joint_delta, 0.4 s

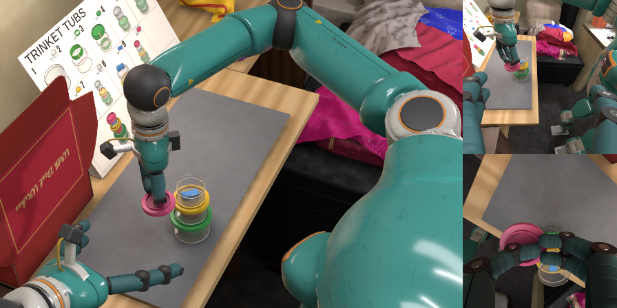R joints 93 61 -67 106 -86 91 -57, 462 -162 153, 1 1 -100, 55 -84 -1, 0, tips 0 -8 129, 12 7 130, -12 7 129. L joints 56 45 -5 111 -64 87 -120, 394 78 305, -18 -89 -43, -98 16 7, 126, tips 0 75 145, 12 -74 147, -12 -74 147. Torso joints 461. Base. Camera 80 581 1048, 22 -68 -70, -95 -32 1

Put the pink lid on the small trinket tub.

R465648530612542493467500t500503498i500497498m500499499 L501500500500500500500500 B500500500
